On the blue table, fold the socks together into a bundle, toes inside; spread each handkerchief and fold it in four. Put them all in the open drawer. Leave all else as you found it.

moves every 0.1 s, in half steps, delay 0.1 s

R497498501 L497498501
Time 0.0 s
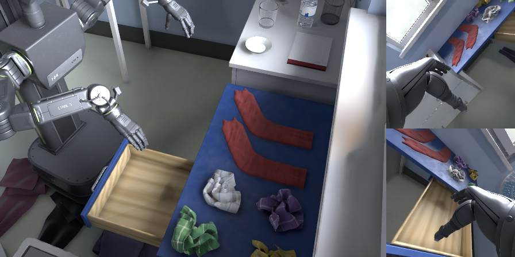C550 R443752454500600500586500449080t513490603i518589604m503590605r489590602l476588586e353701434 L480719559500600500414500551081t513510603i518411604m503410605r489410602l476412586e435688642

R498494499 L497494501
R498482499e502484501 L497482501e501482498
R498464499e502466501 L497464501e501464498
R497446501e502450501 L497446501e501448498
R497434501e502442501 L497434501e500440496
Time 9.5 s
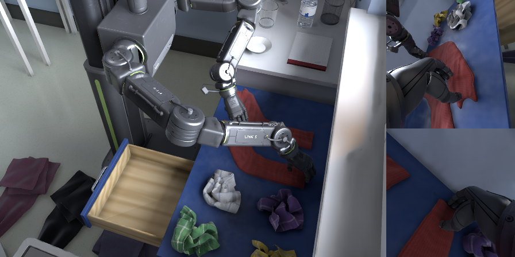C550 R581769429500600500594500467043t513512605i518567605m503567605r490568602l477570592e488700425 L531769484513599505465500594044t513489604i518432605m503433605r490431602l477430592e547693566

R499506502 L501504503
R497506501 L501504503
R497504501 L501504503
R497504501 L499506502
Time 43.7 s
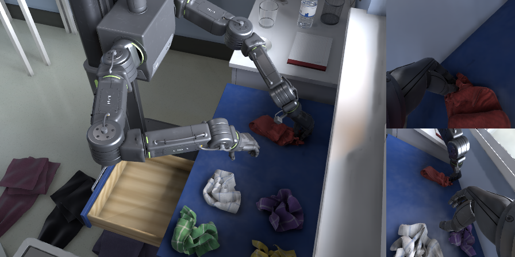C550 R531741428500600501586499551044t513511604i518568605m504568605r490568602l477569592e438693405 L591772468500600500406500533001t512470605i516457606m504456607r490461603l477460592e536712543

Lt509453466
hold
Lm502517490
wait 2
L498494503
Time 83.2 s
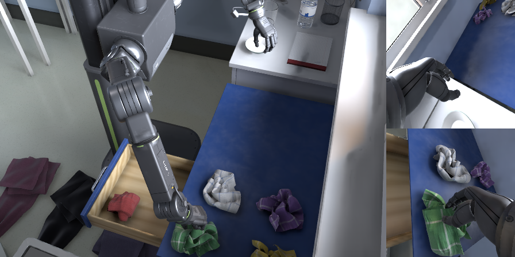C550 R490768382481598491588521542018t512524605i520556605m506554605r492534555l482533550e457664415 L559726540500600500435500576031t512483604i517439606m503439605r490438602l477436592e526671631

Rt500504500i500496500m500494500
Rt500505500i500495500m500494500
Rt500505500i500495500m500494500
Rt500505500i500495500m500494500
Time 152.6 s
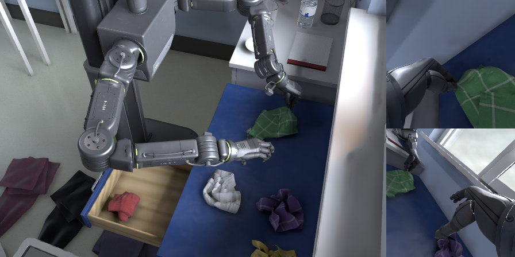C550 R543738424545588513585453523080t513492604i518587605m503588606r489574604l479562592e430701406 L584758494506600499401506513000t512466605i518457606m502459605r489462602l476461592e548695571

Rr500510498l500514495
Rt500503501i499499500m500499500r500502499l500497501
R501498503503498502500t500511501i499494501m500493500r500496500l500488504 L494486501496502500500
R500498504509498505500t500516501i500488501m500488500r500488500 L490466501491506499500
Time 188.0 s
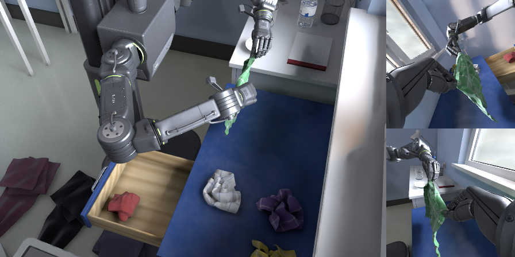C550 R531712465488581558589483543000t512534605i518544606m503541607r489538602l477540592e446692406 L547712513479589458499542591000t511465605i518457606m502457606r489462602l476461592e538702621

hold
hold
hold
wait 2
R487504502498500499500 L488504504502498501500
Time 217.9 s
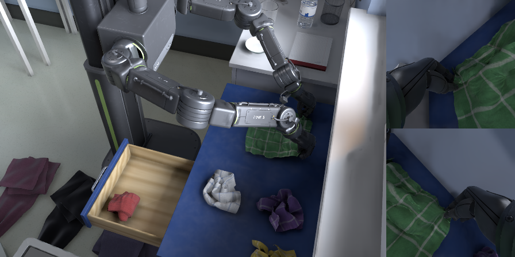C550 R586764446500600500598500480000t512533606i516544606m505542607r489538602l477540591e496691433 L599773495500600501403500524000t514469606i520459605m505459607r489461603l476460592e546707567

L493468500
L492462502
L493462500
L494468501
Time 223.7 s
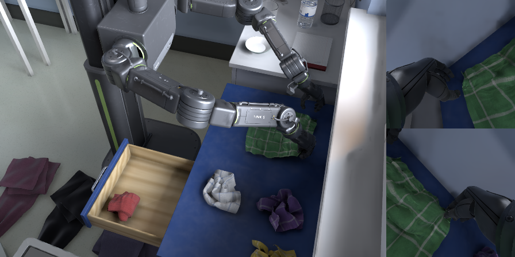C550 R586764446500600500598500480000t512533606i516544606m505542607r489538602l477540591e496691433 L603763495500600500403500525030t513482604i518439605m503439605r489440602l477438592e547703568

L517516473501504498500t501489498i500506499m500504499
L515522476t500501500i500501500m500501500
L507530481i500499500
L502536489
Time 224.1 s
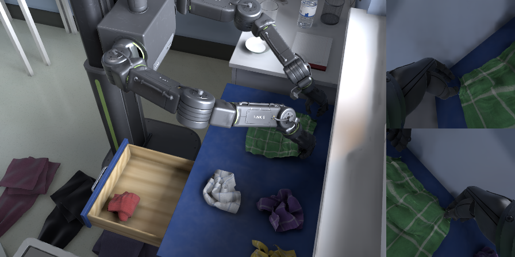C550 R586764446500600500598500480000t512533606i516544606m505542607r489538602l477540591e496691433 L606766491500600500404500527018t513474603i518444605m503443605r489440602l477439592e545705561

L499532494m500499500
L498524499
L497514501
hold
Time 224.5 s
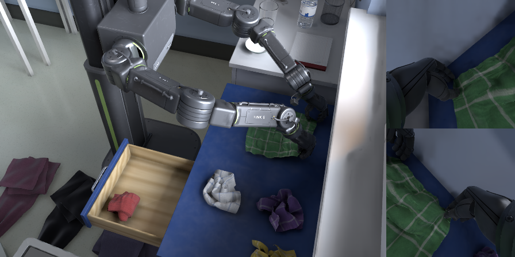C550 R586764446500600500598500480000t512533606i516544606m505542607r489538602l477540591e496691433 L607771489500600500404500528026t512480604i518441605m503441605r489440602l477439592e543709557

hold
hold
hold
L499500502
L499502502
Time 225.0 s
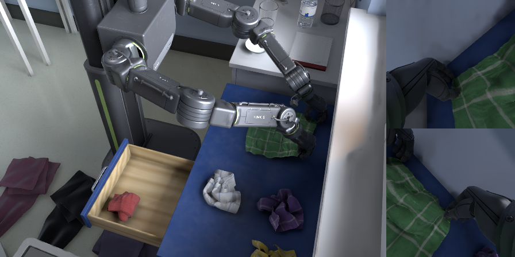C550 R586764446500600500598500480000t512533606i516544606m505542607r489538602l477540591e496691433 L607772489500600500404500528026t512480604i518441605m503441605r489440602l477439592e543709557

L496504502
L496504502
L496506502
hold
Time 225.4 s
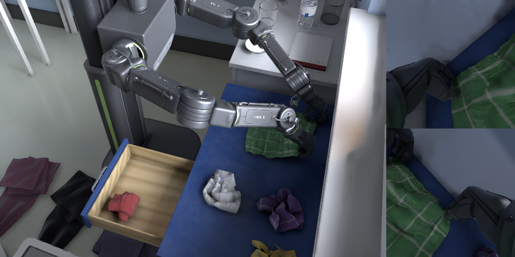C550 R586764446500600500598500480000t512533606i516544606m505542607r489538602l477540591e496691433 L607773489500600500404500528026t513480604i518441605m503441605r489440602l477439592e543710556

hold
Lt500500501
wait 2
Lt500496500i500504500m500505500r500505500l500505500
Lt500495500
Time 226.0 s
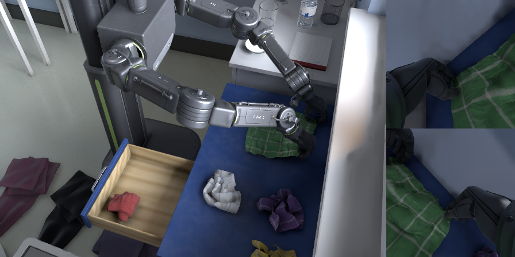C550 R586764446500600500598500480000t512533606i516544606m505542607r489538602l477540591e496691433 L607773489500600500404500528026t512480605i518441605m503441605r489440602l477439592e543710556

L498504503i500504500r500506500l500505500
Lt501495500i500505500m500505500r500506500l500505500
Lt501495500m500505500r500506500l500505500
Lt501495500i500505500m500505500r500506500l500505500
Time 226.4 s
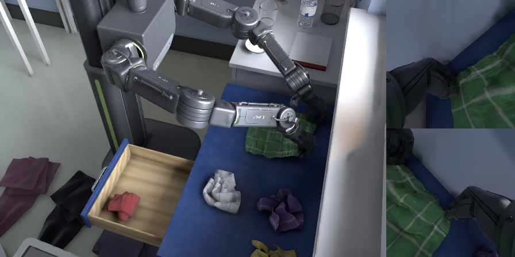C550 R586764446500600500598500480000t512533606i516544606m505542607r489538602l477540591e496691433 L607773489500600500404500528016t512476605i518447605m503447605r489448602l476445592e543710556

L498502503t501495500i500505500m500505500r500506500l500505500
Lt500494500i500505500m500505500r500506500l500505500
L498504503t500494500i500505500m500505500r500506500l501505500
Lt500494500i500506500m500505500r500506500l501505500
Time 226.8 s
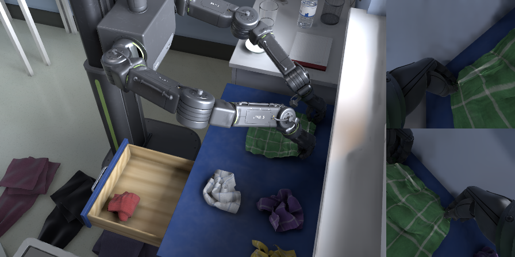C550 R586764446500600500598500480000t512533606i516544606m505542607r489538602l477540591e496691433 L607773489500600500404500528005t512470605i518452606m503454605r489455603l476451592e543710556

Lt500494500i500506500m500505500r500506500l500505500
Lt500493500i500507499m500505500l500505500
L499504502t500494499l500505500
Lt501487496i499509497m501505498
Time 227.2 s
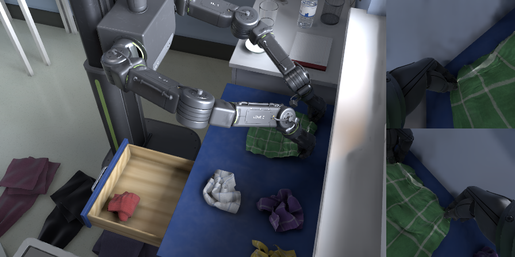C550 R586764446500600500598500480000t512533606i516544606m505542607r489538602l477540591e496691433 L607773489500600500404500528000t512467606i518455606m503457607r489461603l476457592e543710557

L498504503t502477492i498514494m501508496
Lt503471488i497517492m501510495
hold
Li497516493
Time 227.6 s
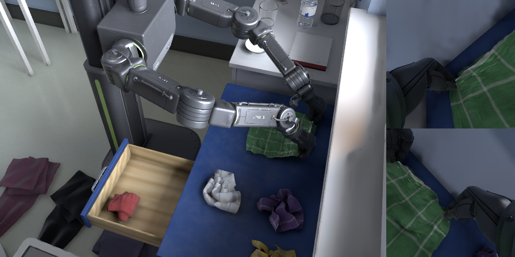C550 R586764446500600500598500480000t512533606i516544606m505542607r489538602l477540591e496691433 L607773489500600500404500528000t510465605i519459605m501458606r489462603l477460592e543710557

hold
L495502504
hold
L495504504
L495504504
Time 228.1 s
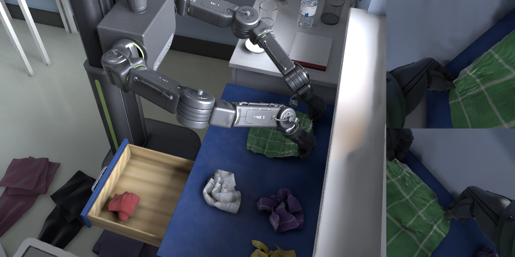C550 R586764446500600500598500480000t512533606i516544606m505542607r489538602l477540591e496691433 L607773489501600500404500528000t509464605i519460605m501458606r489462603l477460592e543710557

hold
L493504503
hold
hold
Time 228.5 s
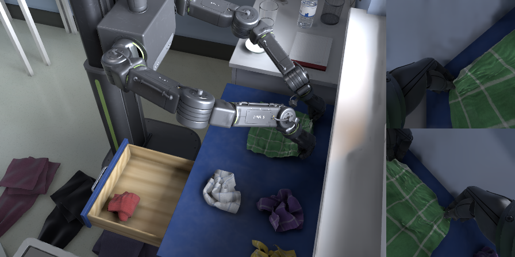C550 R586764446500600500598500480000t512533606i516544606m505542607r489538602l477540591e496691433 L606773489501600500404501528000t509464605i519460605m501458606r489462603l477460592e543710557

L496504502
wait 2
L495498504
L492490505
L491480506
L491468506499502502500
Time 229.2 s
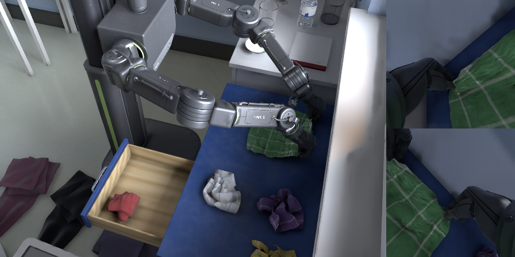C550 R586764446500600500598500480000t512533606i516544606m505542607r489538602l477540591e496691433 L606772489500600500404500528000t509464605i519460605m501458606r489462603l477460592e543709558

L490462508
L489462507
L491468506
L492476505
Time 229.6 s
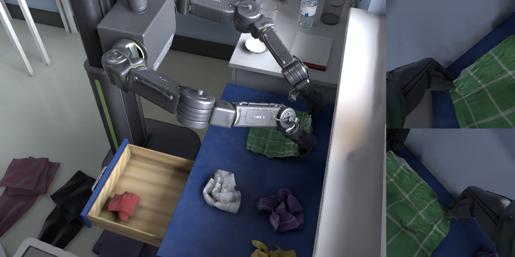C550 R586764446500600500598500480000t512533606i516544606m505542607r489538602l477540591e496691433 L604767490500600500404500528000t509464605i519460605m501458606r489462603l477460592e545707562

L495484504
L496492502
hold
hold
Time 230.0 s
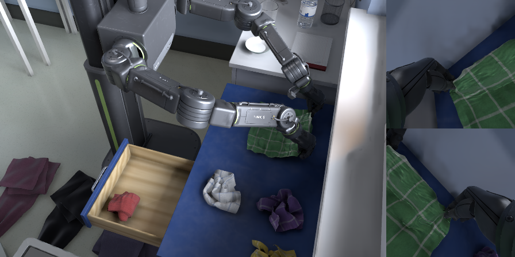C550 R586764446500600500598500480000t512533606i516544606m505542607r489538602l477540591e496691433 L604764490500600500404500528000t509464605i519460605m501458606r489462603l477460592e546705563

R496490502499502497500 L493490503499502497500
R492482505499506494500 L489480507499504494500
R486470508496510491500 L478468512496506491500
R478462512496512488500 L471462517496506488500
R473460517497510486500e482470484 L464460520495506485500
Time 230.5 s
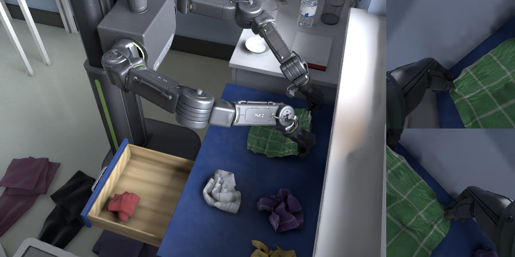C550 R586762447502600500597498477000t512533606i516544606m505542607r489538602l477540591e495689432 L603762491502600499405502530000t509464605i519460605m501458606r489462603l477460592e547704566

R468464518496508483500e477472481 L460464523495506485500
R462470519496504483500 L456468522495504485500e506480551
R454476521495502485500 L452474524494502487500e505482545
R450480523497500486500 L449480525496500488500
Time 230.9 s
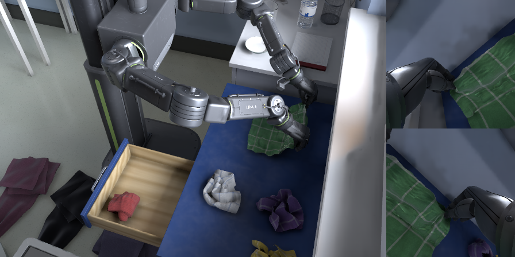C550 R581756449511599497595489473000t512533606i516543606m505542607r489538602l477540591e490685428 L597756494511599496406511533000t509464605i519460605m501458606r489462603l477460592e548700576

R448486524497500486500 L449484525496500488500
R448492524497500486500 L448492524495500485500
R446498523495500485500 L446498523495500485500
R446506523495500485500 L446506523493500484500
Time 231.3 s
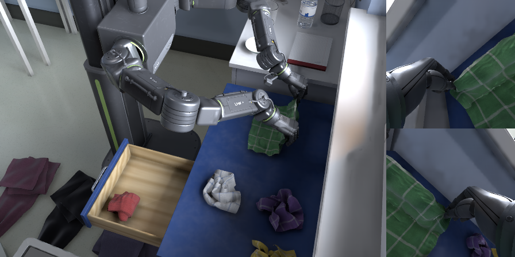C550 R573753453519598494594480473000t512533606i516543606m505542607r489538602l477540591e485684423 L589753498518598493408520533000t509464605i519460605m501458606r489462603l477460592e549699583

R446512523496500483500e476524478 L446512523493500484500
R449518522496500483500e482524484 L447518521493500484500
R449520522496500483500 L450522521494500482500e497522517
R450526521496500483500 L451526519495500485500e496524510
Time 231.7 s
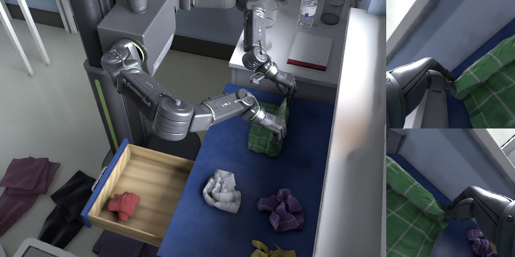C550 R565755456528596492592471473000t512533606i516543606m505542607r489538602l477540591e481687419 L581755502528596490410529532000t509464605i519460605m501458606r489462603l477460592e548701588

R451528519495500485500 L453528518495500485500e497520505
R455534517497500486500 L455534519496500488500e496526507
R460534515496500488500 L459536517496500488500
R468532513497500489500 L467532512
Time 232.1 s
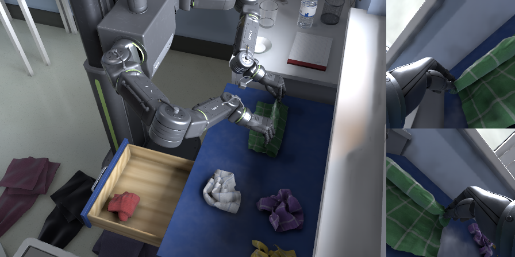C550 R558759459536593489589462474000t512533606i516543606m505542607r489538602l477540591e478692418 L574759504536593487413538531000t509464605i519460605m501458606r489462603l477460592e548705590

R475526510 L475526510499500494500
R484516507 L485516505
L492508505499500497500
hold
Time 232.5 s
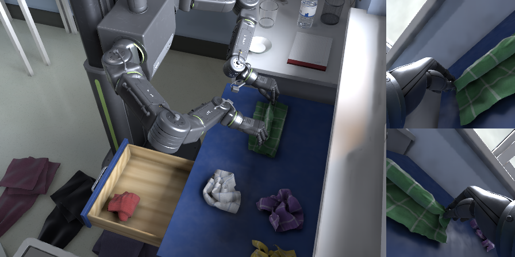C550 R553764461540591488587458475000t512533606i516543606m505542607r489538602l477540591e478697417 L569764506539591486414542530000t509464605i519460605m501458606r489462603l477460592e547709590

hold
hold
R497504501499500497500 L490506496498500499500e509464475
R494512501497500493500 L485512498498500496500e513422440
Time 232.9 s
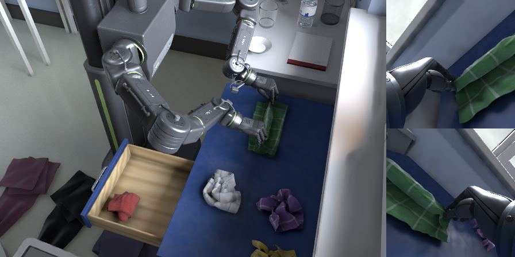C550 R553764461540591488587458475000t512533606i516543606m505542607r489538602l477540591e478698417 L569765506540591486415542530000t509464605i519460605m501458606r489462603l477460592e547710590

R489522503496500491500e504514500 L478520501498500492500e512374390
R486528503496500488500e494542501 L480526509497498489500e492356349
R488526504497500489500e489548498 L487522513498498487500e480376354
R489520503497500489500e486546496 L494514513e474416383
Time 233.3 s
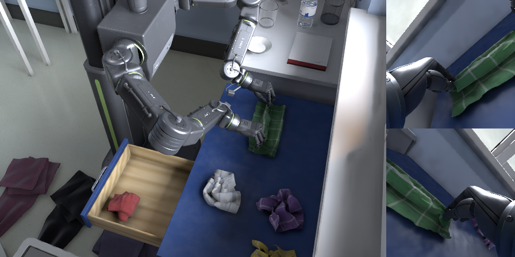C550 R552767461544589487585454475000t512533606i516543606m505542607r489538602l477540591e478700417 L566768506543589483416546530000t509464605i519460605m501458606r489462603l477460592e548694576

Re491528499 Le479454428
L499502506501498498500
R499500502
hold
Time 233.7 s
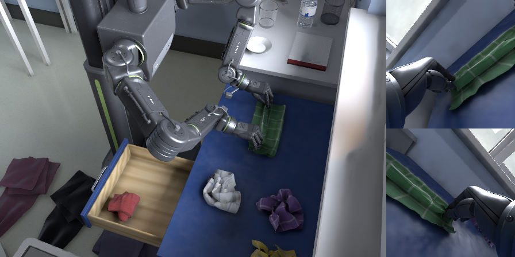C550 R551770461548586486583450476000t512533606i516543606m505542607r489538602l477540591e476706417 L565770507547587483418549529000t509464605i519460605m501458606r489462603l477460592e545683561

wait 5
L499500502
hold
hold
R496498502503500511500t503525490i501488495m499492495r500503501l499502501 L493500503502500508500t505479492i498509496m502506497r500497500l499498500e503500514
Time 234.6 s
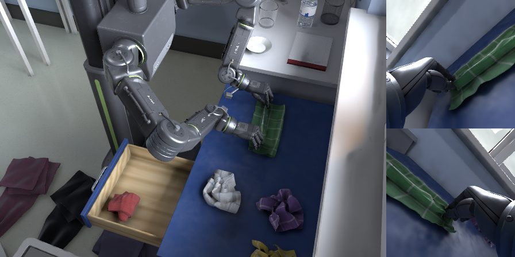C550 R551770461548586486583450476000t512533606i516543606m505542607r489538602l477540591e476706417 L565770507547587484418549529000t509464605i519460605m501458606r489462603l477460592e545683561

R496498502506500520500t501507497i502502500m498506499r499511501l497511502 L491500504505500519500t504497498i499495500m501494499r499489501l497489502e509500536
R496498502508500529500t500486499i502518501m498520499r499523501l498524502 L492498505509500527500t503517500i500479502m501481500r499477501l499475501e513500555
R495498504509500531500t500477498i500522500m500522499r500526500l501527500 L492498505512500531500t503525500i499475501m502477499r499475500l501474500e512500557
R493496503510500534500t500474499i500520499m500517499l502517499 L493496503511500532500t503528499i499477499m501480499r500483499
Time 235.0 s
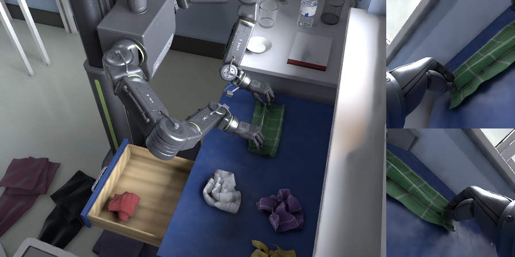C550 R550770462538592489588460474009t513530605i518552607m503553607r488553603l474555594e476704417 L564770508538592487413540530008t511469605i519449606m502448606r488447604l474444594e546683565

R493496503510500534500t500485499i500512499m501511499r501510499l502508499 L493496503511500532500t501515499m501489499r501491499e505494541
R492494502510500534500i500505499r501504499l501504499 L493494503511500532500t500505499i499495499r501495499l501496499e504494540
R492494505510500534500t500499500 L493494503511500532500i500499500e505506541
R492494505510500534500t500501500m500501500 L493494503509500531500e505510541
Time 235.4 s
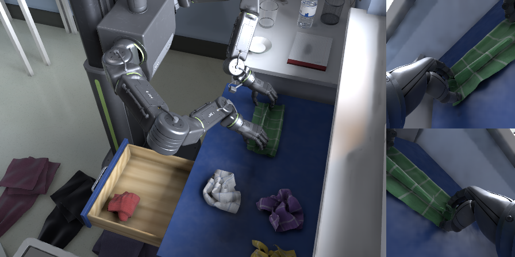C550 R549770462520598494594479473044t513510604i518568605m504567605r490567602l476569592e477698417 L563770508520598494408521532045t513489604i518432605m503432605r489433602l477431592e547682572

R493492503509500531500t500501500 L493494503509500531500e505512538
R493494503508500526500 L491496504508502526500
R491494504505500519500 L491496504505502519500e502512523
R490496505503500511500 L491496504e502510515
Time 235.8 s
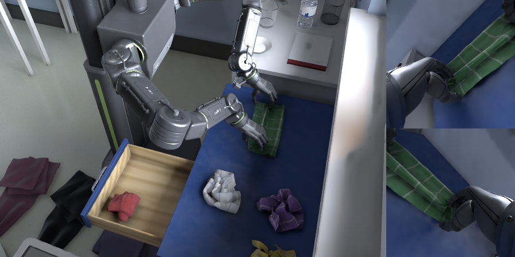C550 R547770463503600499596497472044t513511604i518568605m504568605r490568602l476570592e478693418 L561770509504600499406504533044t512489604i518432605m503432605r489432602l477430592e548683578

R488498504 L490498505
R488498504 L488500504
R489498503 L488498504
R492498502
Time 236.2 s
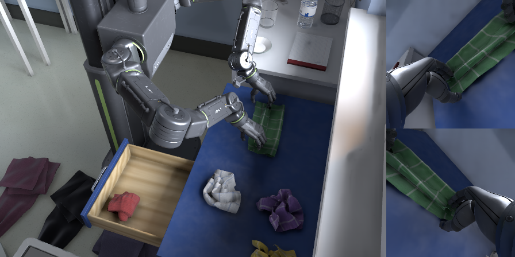C550 R546769463500600500596500472044t513511604i518568605m504568605r490568602l476570592e479692418 L560769509501600499406501533044t512489604i518432605m503432605r489432602l477430592e548684581

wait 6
L500500500
hold
hold
L499498502
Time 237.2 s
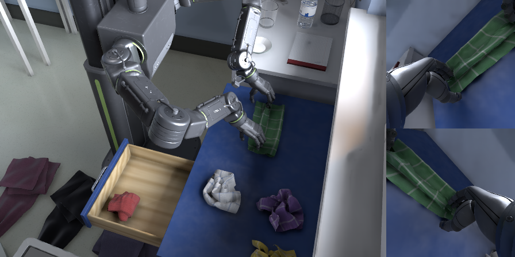C550 R545769463500600500596500472044t513511604i518568605m504568605r490568602l476570592e478692417 L559769509501600499406501533044t512489604i518432605m503432605r489432602l477430592e548684581

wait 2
R502494504501494503500 L501494498502504504500
R507490507501488506500 L504490490503512507500
R515486509504480509500 L510484483505520510500
R523484509503476511500 L515484479507524511500
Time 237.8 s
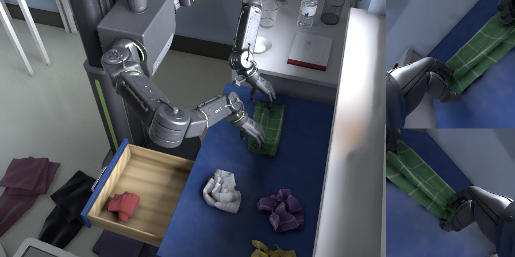C550 R546768464498600500597502476044t513511604i518568605m504568605r490568602l476570592e478691418 L559769509498600500407498536044t512489604i518432605m503432605r489432602l477430592e548684581

R528490503502482508500 L524490480504518509500
R532500498 L527500483
R526514495502496501500 L523514489
R514524497e514510508 L515524495500502500500
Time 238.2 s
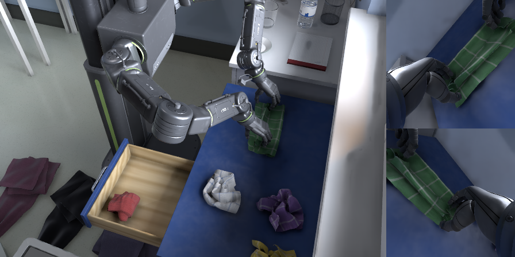C550 R550768464493600501599507485044t513511604i518568605m504568605r490568602l476570592e480689419 L563768505494600503411493545044t512489604i518432605m503432605r489432602l477430592e548682580

R497522501 L496524502
R481516507 L481516507
R469508512 L468508511
R464502513 L463502515e499500502
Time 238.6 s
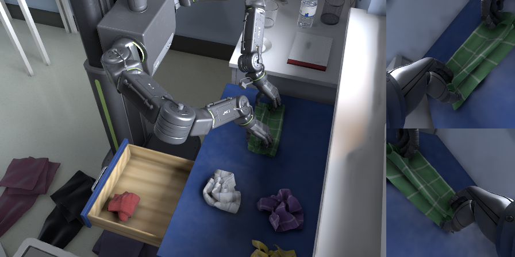C550 R550771464493600502599507486044t513511604i518568605m504568605r490568602l476570592e482691420 L563771506494600504411493546044t512489604i518432605m503432605r489432602l477430592e548684579

R461500514 L460500515
R461500514 L460498515
R461498514 L458498514
R461498514e490498494 L461498514
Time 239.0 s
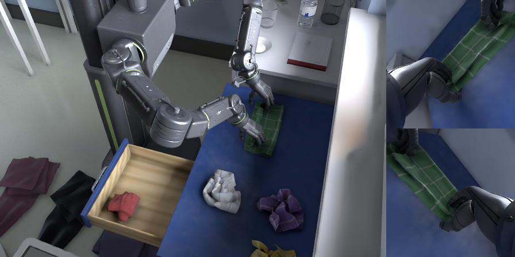C550 R544771466494600501599507485044t513511604i518568605m504568605r490568602l476570592e479692418 L557771508494600503411493545044t512489604i518432605m503432605r489432602l477430592e548684580

R461498514 L459498513
R460498515 L460498515
R461494514 L461494514e499494502
R464490513 L464490513
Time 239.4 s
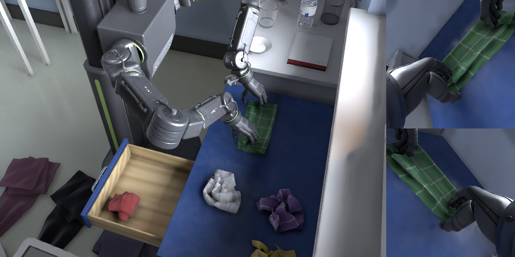C550 R538771469494600501599506486044t513511604i518568605m504568605r490568602l476570592e477692417 L550771510494600503411493545044t512489604i518432605m503432605r489432602l477430592e548684581

R472486511 L470486510
R479486508 L479486508
R488490504 L488490504
hold
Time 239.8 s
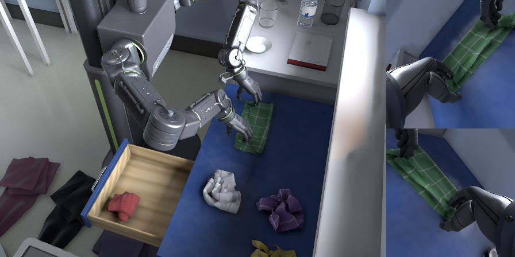C550 R533769470494600501599507486044t513511604i518568605m504568605r490568602l476570592e475692416 L546769511494600503411493546044t512489604i518432605m503432605r489432602l477430592e548683582

hold
R499498502 L499498502
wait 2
R499494502498506499500t500506500i500494500m500494500r500494500l500495500 L499494502498494499500t500494500i500506500m500506500r500506500l500505500
R499490502499512497500t500511500i500489500m500488500r500489500l500489500 L499490502499488497500t500488500i500511500m500511500r500511500l500511500
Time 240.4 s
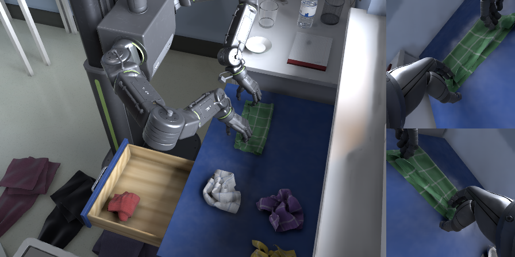C550 R533769470493600501599507485044t513511604i518568605m504568605r490568602l476570592e475691415 L545769512494600503411493545044t512489604i518432605m503432605r489432602l477430592e548683582

R499486502499520494500t500512500i500488500m500488500r500488500l500489500 L499486502499478494500t500488500i500512500m500512500r500512500l500511500
R500482500497528493500t500511500i500488500m500487500r500488500l500489500e515496509 L500482500498472492500t500489500i500512500m500512500r500512500l500511500
R503478499497532493500t500510500i500489500m500494500r500489500l501489500 L501480498498468492500t500490500i500511500m500511500r500511500l500511500e498494473
R506478499495532492500t500508500i500495500m500494500r500495500l501494500 L506478499498468492500t500492500i500505500m500505500r500505500l500505500e496482469
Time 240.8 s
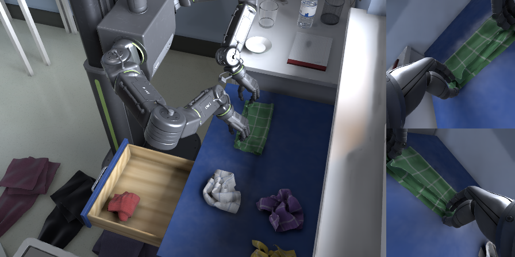C550 R533767470496600501596504474017t513524604i518554605m504553606r490554602l476557592e476691416 L546767511496600502406496534017t512476604i518446605m503446605r489446602l477443592e548682580

R512478496497526493500t500503500i500495500m500496500r500496500l501495500 L514478497497474493500t500497500i500505500m500504500r500504500l500505500e493474472
R520480491499518494500i500499500m500499500r500497500l500497500 L524480496498482496500i500501500r500503500l500504500e492470479
R526484488499510497500t500505498i500495499m500498499r500493500l500493500 L529486495499490497500t501495498i500505499m500503499r500507500l500508500
R530490486t500502500i500499500r500499500l500499500 L535490493t500498500i500501500m500501500r500501500l500502500
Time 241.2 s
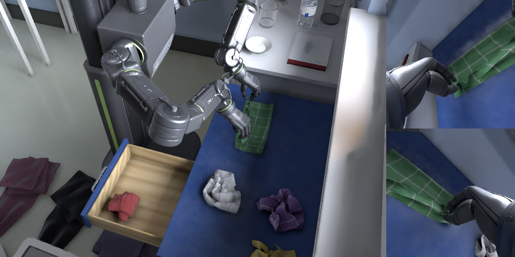C550 R536763469500600500592500460007t513529604i518549606m504550606r490548602l477550592e478690418 L548763511499600500402499521007t512471604i518451605m503451606r489452602l476450592e547679576

R532500487t500505499i500497499m500497499 L535500493t501495499i500503499m500502499l501498500
R529508487t501510497i499494498m500496499 L535508493t501490497i499506498m500503499
R524520491t500499500i500501500m500500501r500502500 L528520493t500501500i500499500m500499500
R516528493t500497501m500501501 L519530495
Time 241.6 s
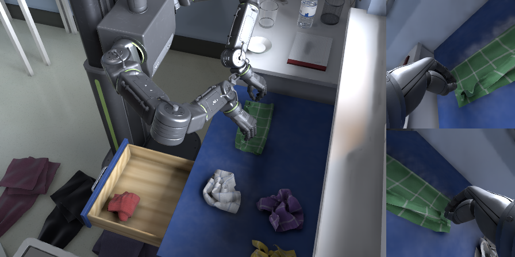C550 R541764467500600500591500459000t513536603i517544604m504546604r490548602l477549592e479690418 L554764509500600501402500520000t513464603i517456604m503454604r489452602l477450592e546678576

R508536498 L511536497t499505502m500498501e507536497
R503538499 L504536498
R502532501 L500532500
R500524500 L499524502
